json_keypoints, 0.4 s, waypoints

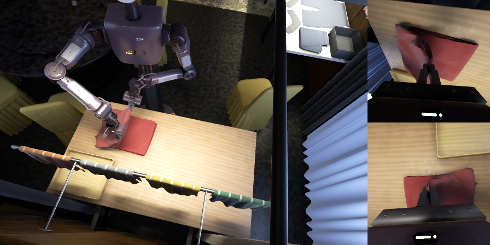R 508 -118 1002, 18 5 -98, -17 -98 -8, 7. L 290 -76 1000, 27 -27 -92, 17 96 -23, 7. Base. Camera 1018 256 2265, -45 2 -89, -3 100 4
{"right": {"points": [487.3, -123.6, 1119.7, 510.7, -104.5, 1002.8, 506.1, -131.2, 1000.7]}, "left": {"points": [257.5, -42.8, 1111.0, 292.5, -62.6, 997.0, 287.9, -88.6, 1003.4]}, "base": [0.0, 0.0, 0.000]}

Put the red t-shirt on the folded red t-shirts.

{"right": {"points": [499.1, -6.4, 1013.9, 527.8, -9.9, 896.8, 523.6, -34.4, 899.2]}, "left": {"points": [283.1, 66.2, 1003.2, 310.6, 30.0, 891.4, 306.6, 7.1, 900.6]}, "base": [0.0, 0.1, 0.000]}
